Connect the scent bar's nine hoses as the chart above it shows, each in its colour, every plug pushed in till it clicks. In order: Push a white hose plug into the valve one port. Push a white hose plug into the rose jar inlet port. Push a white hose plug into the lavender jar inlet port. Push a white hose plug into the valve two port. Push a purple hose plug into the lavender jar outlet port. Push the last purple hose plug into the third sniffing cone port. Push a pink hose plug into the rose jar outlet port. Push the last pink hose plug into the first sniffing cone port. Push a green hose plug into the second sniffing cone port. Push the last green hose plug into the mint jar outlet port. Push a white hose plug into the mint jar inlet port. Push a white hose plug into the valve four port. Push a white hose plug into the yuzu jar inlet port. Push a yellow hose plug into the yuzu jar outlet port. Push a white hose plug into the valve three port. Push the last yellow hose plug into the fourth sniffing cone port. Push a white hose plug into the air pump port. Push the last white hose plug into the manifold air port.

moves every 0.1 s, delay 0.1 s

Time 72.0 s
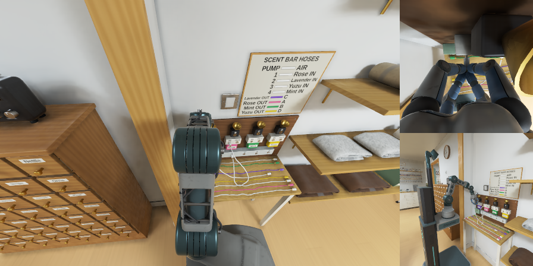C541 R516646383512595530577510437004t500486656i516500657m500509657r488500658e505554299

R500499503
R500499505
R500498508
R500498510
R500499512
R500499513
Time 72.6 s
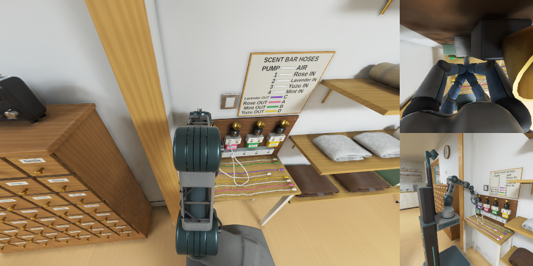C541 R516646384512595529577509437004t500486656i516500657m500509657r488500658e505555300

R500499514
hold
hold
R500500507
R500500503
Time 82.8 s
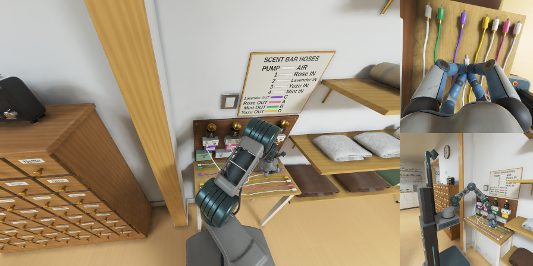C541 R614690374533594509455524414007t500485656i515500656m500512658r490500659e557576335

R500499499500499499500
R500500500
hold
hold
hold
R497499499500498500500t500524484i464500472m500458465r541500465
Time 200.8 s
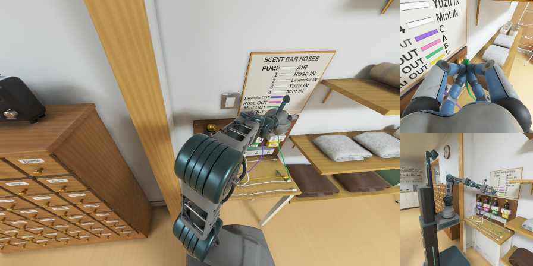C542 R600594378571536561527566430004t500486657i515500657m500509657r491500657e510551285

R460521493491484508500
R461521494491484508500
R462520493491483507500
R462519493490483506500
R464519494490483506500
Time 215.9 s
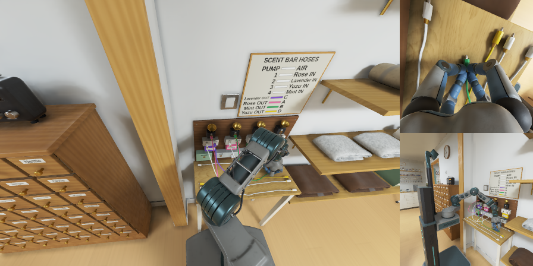C541 R623698378519598504465511407006t500487656i516500656m500512658r490500658e567590339

R498497498501499498500t500521487i468500478m500463472r536500472
R497492498502498496500
R497488498503498494500t500517490i474500484m500469479r530500479
R496486497503497493500t500515491i477500486m500472481r527500481
R497487496503496493500
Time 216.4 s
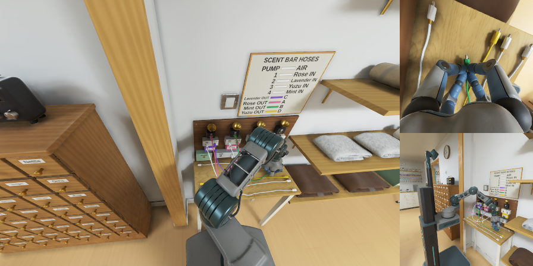C541 R622695378524597508468515406006t500487656i516500656m500512658r490500658e563587336

R498489497503497493500
R498492498502498495500
R498496499t500510495i484500492m500479488r520500488
R500499499500499499500t500509496i485500493m500480489r519500489
Ri485500492
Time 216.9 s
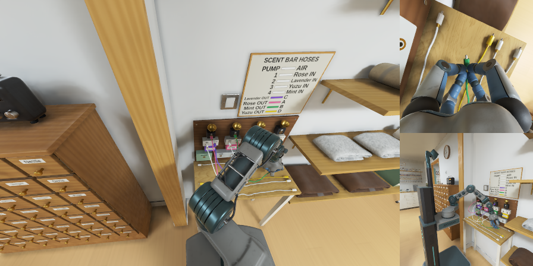C541 R621690376533594513474522406007t500486656i516500656m500512658r490500658e558583332

R500500500500500500500t500509495
hold
R500499500t500511494i482500490m500477486r522500486
R500495499501498499500t500513493i481500489m500475485r524500484
R500490497501496499500i480500488r525500484
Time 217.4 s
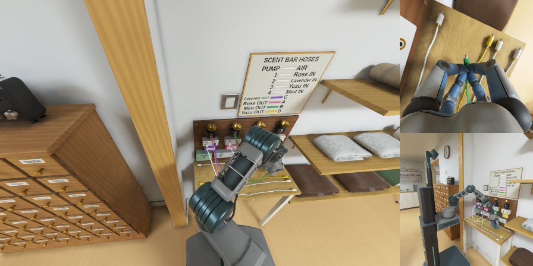C541 R621690376533594513475522406007t500486656i516500657m500513659r489500659e557583332

R500480494502493498500m500474484
R500471492504490496500
R501463490506487495500t500514492i478500487m500472483r527500482
R501458488506485496500t500517490i473500483m500468478r531500478e488479468
R500460489506484498500t500520487i469500479m500464474r535500473
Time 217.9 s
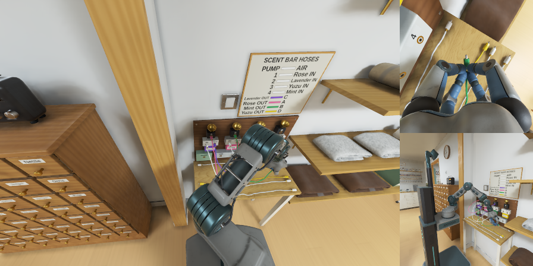C541 R622678373535590524491529405007t500486656i516500657m500513658r490500659e553574323

R497466490506483500500t500523485i466500475m500461469r538500469
R495473492506483503500t500526482i462500470m500457464r542500464
R494480494505483506500t500528480i459500466m500454460r544500459
R493483495504483508500m500455460
R492485496504483508500r544500460
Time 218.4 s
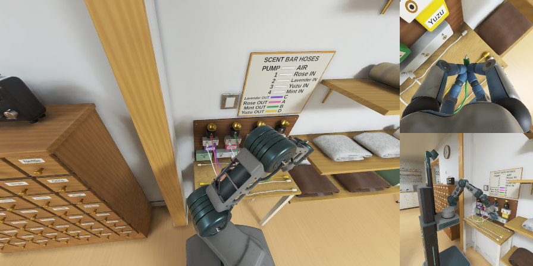C541 R619660369524587543518539410006t500487656i516500657m500512658r491500658e551566310

R492485497503483508500
R491486497503483509500
R492486498502483510500
R492486498502483510500
R492487500502483509500
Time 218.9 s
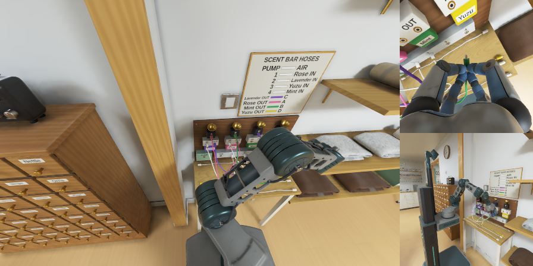C541 R614652368498586550538547421006t500487656i516500657m500512658r491500658e560566308

R491490502501483509500
R490494506500483510500
R489497511499483510500
R488501515499484510500
R486504518498484510500
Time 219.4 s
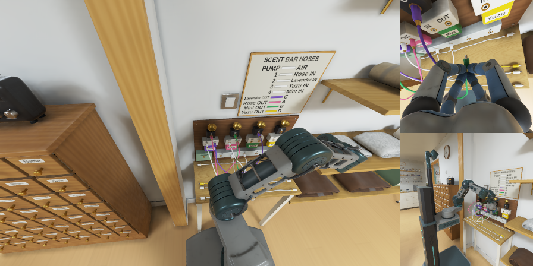C541 R608647370469583546552555435006t500487656i516500657m500512658r491500658e575569312

R487505520498487509500
R490504522498490507500e526504519
R492502520499494504500e519499516
R495501517500497502500t500525483i462500470m500458465r540500465e511499511
R497500513i463500471m500459466r539500466e505500507
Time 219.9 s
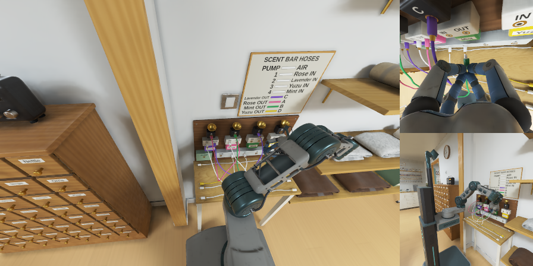C542 R601648380450580534558560444006t500487656i516500657m500512658r491500658e589573322

R499500508t500520488i469500479m500465475r533500475e503499504
R500499504500500500500e502497502
Rm500465474r533500474e501497500
hold
R500500500
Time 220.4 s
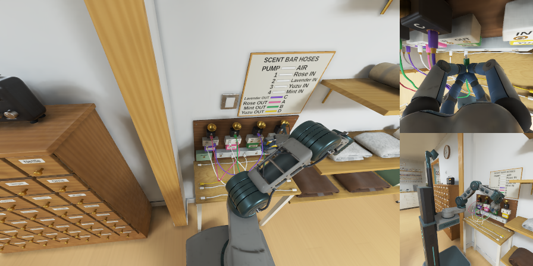C541 R600648384449579533558560445006t500487656i516500657m500512658r491500658e591572324

hold
hold
R500499502499500500500
R499498504496500500500
R499497507492501499500
R499495510489502499500e506496511
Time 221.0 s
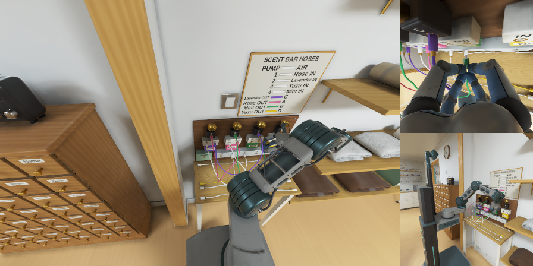C541 R600648385450581531558558442006t500487656i516500657m500512658r491500658e592572325

R499495512489501499500e511498512
R499496511491501500500t500521487i467500477m500463472r536500472e513502511
R499498510494501500500i468500478m500464473r535500473e510504508
R498499507t500520488i469500479m500465474r534500474e506502505
R499499506501500500500e502499501
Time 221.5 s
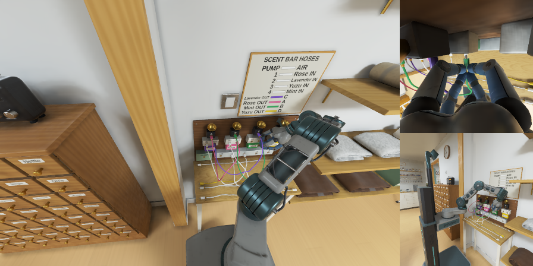C542 R600646390451585518557547433006t500487656i516500657m500512658r491500658e597572331

R500499505504500500500e499497498
R500499503504500500500e498495496
R499500503504500500500t500523485i465500474m500461469r537500469
Rt500525483i462500471m500458465r541500465
Rt500528480i459500466m500455460r544500460
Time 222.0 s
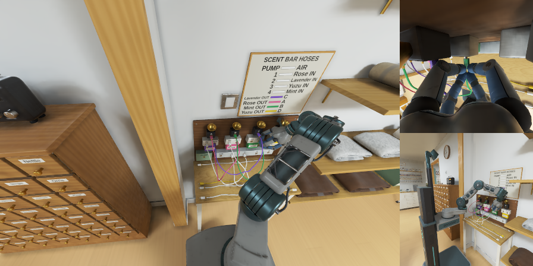C541 R600646392451584522557550435006t500487656i516500657m500512658r491500658e596571330

hold
hold
R499498504r543500460
R499497505
R499497507
R498498510
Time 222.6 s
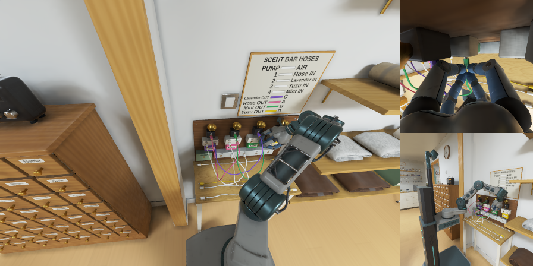C541 R600646392451585522557550435006t500487656i516500657m500512658r491500658e596571330

R497498511
R496498512
R496499514
R496499515
R495499515
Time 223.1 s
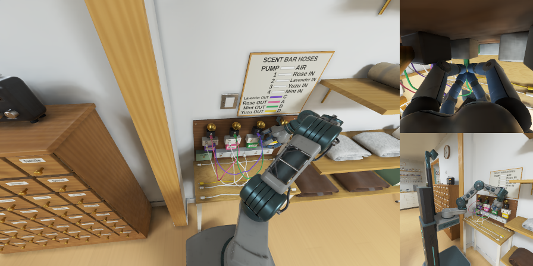C541 R600646394451584522558550436006t500487656i516500657m500512658r491500658e597572332

hold
hold
hold
R496498509
R497499505
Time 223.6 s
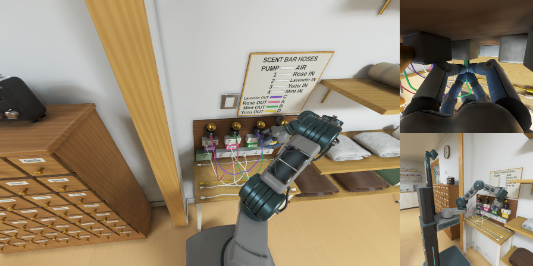C541 R600646394451584524558552437005t500487656i516500657m500512658r491500658e597571332

R498499501
R499499498498501501500
R499499498
hold
R500499498
hold
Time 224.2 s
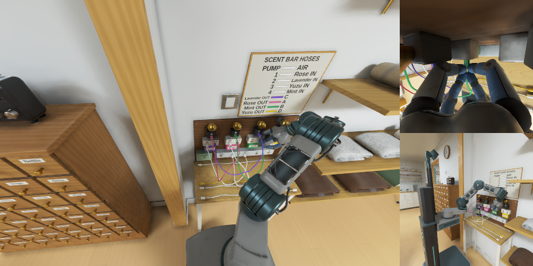C542 R600646393451584524557552436006t500487656i516500657m500512658r491500658e597571330

hold
Rt500525482i461500470m500458465r540500465
Rt500512491i477500485m500476482r521500482
Rt500496499i498500497m500501496r496500496
Rt500490501i507500500m500510499r487500499
R499499499t500489502i508500501m500511500r485500500
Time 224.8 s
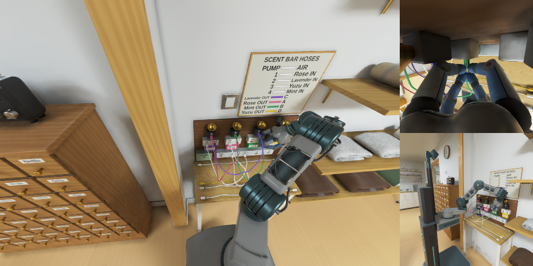C542 R600646393451584524557552436008t500486655i516500656m500514657r489500657e597571330

Rt500490502r487500502
Rt500493502i503500501m500504501r495500501
Rr500500501
R499500501m500499500
R499499500
R500497496499500499500
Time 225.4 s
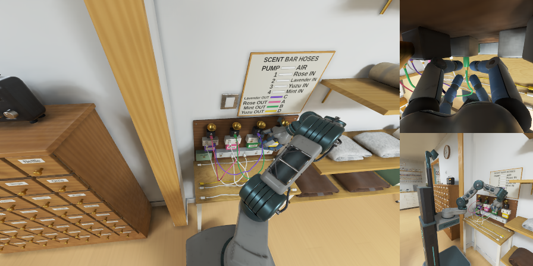C541 R600646392450584523557552436029t500475658i523500657m500524658r476500658e597571330

R501495491
R504493484499500498500t500502500
R507490478500500497500t500503499
R509489475501501495500t500503499
R511490475501503492500
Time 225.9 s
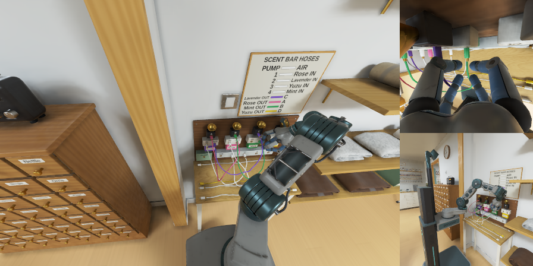C542 R602643386453585523558550436029t500475658i523500657m500523657r477500658e594567325

R513493478501506490500t500501500
R514496483501508489500
R516499487501510488500
R516502489500512487500
R516502490500513486500
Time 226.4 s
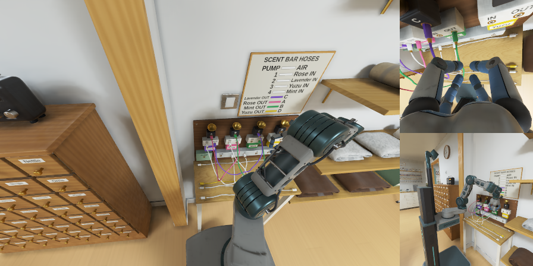C541 R610640375471591530558542430027t500477658i523500657m500523657r477500658e579558316

R516502491500513485500
R516504493499513486500
R516508494498514487500
R516515497497514489500
R515523500496515492500
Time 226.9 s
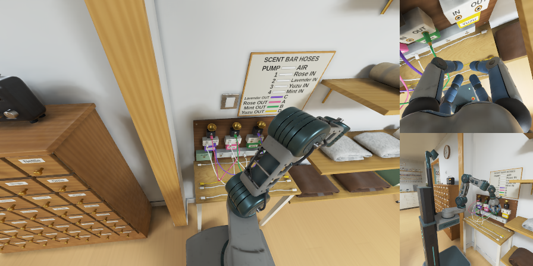C541 R619642371501594534548529417027t500477658i523500657m500523657r477500658e564554313

R514534505496516496500
R514543509496517499500
R513545511496517500500
R511541511497515501500
R508532509498512500500
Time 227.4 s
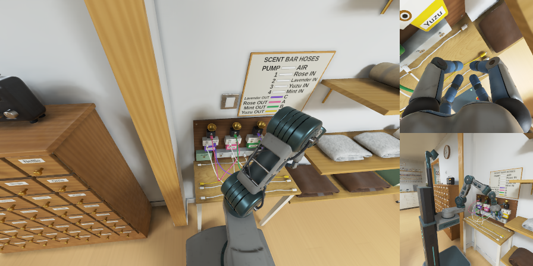C541 R627661373514596524524520405027t500477658i523500657m500523657r477500658e569559322

R506522506499508500500
R503512504499504500500
hold
R500501501
hold
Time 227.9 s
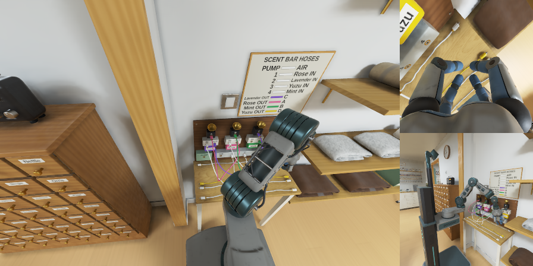C542 R630671375516597519511518402027t500477658i523500657m500523657r477500658e574564328

hold
Rt500488500i492500501m500492501r508500501
Rt500481501r508500500
Rt500465505i492500500m500492500r508500500
Rt500465503i493500499m500494499r507500499
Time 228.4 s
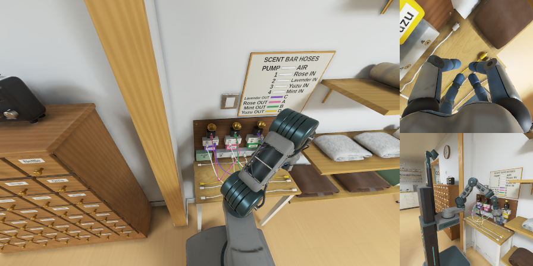C541 R630671375516597519511518402032t500466658i518500658m500518658r482500658e574563328

Rt500466499
Rt500475496i497500500m500497500
Rt500485496r501500500
hold
hold
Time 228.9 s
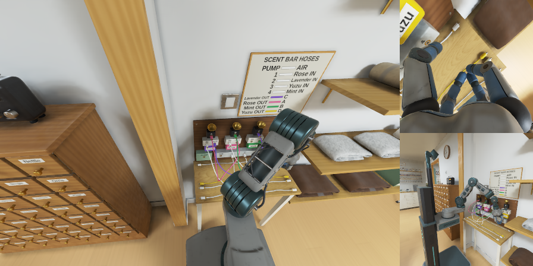C541 R630671375516597519511518402074t500419658i512500658m500513658r488500658e574563328

Rt500499500
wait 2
R501503502499500501500
R502507504498500502500
R505514508496500503500
R507518511494501503500
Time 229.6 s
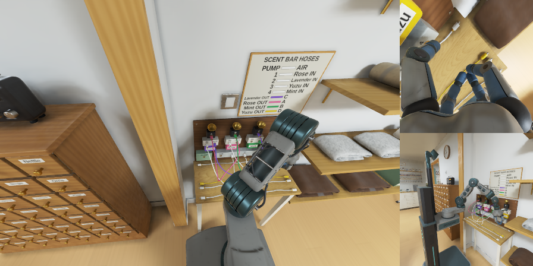C541 R630673377515597517511516402076t500417658i512500658m500513658r488500658e575565329

R508521513493501504500
R507522513492500504500
R508522513492500504500
R508522514493500504500
R508522514493500504500
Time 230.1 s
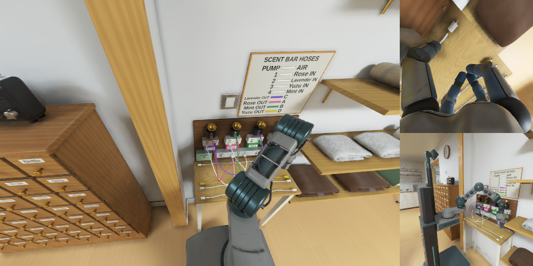C541 R634684383507600503509503400074t500420658i512500658m500513658r488500658e585576340

R507522516493499504500t500494498
R504522514494499504500t500493497
R504518507496500502500t500497498
R503513500t500501500
R501509496498500500500t500503501
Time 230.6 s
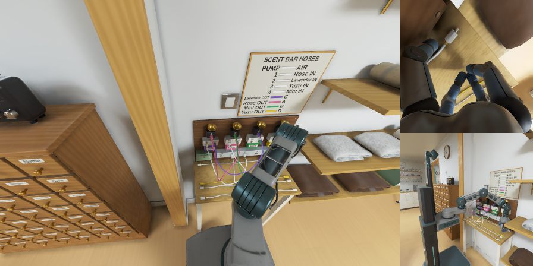C541 R637695388500600493509493401080t500413656i512500658m500513658r488500658e593591348

R501503490498500500500
R502500485497500499500t500502501
R502498483497500499500
R501498483497500500500
R501497482496500500500
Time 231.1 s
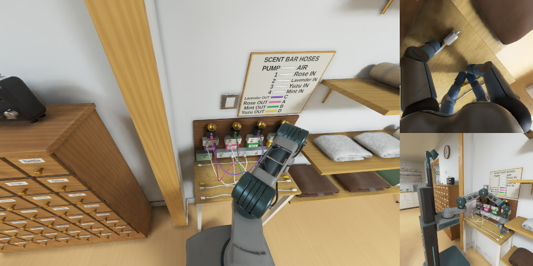C541 R638696381501599489509489401077t500416657i512500658m500513658r488500658e594591348

R501497482496500500500
R501496484497500500500
R501494487497500500500
R501491492
R500489496
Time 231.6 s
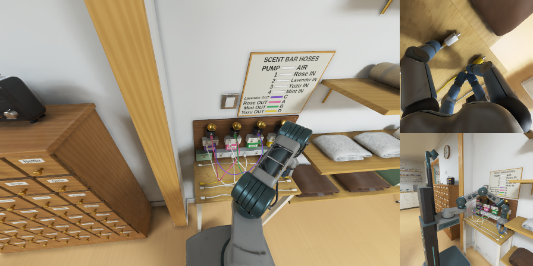C541 R639694373501599483509483402076t500417657i512500658m500513658r488500658e594588346

R500490498
R500493500
R500496501
hold
hold
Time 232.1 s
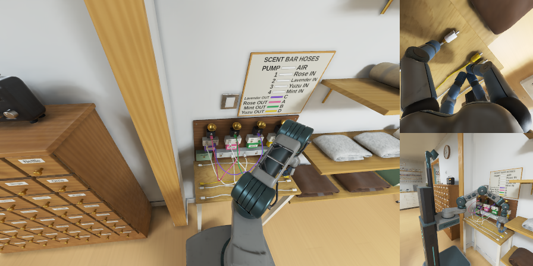C541 R639690372501599483509483402076t500417657i512500658m500513658r488500658e593585345

hold
Rt500522501i508500500m500508500r492500500
Rt500535502
Rt500531502i508500500m500508500r492500500
Rt500524500i507500499m500507499r493500499
Rt500522499
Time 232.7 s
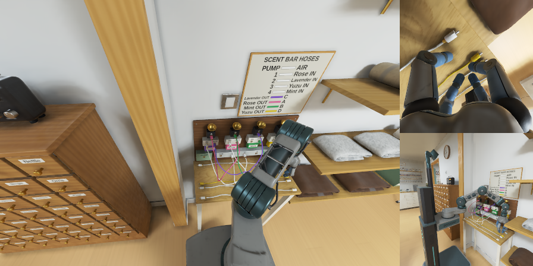C541 R639690372501599483509483402050t500451660i520500658m500520658r480500658e593585345

Rt500522498i503500500r497500500
hold
hold
hold
hold
R500500500501501499500t500503499i496500499m500497499r504500499
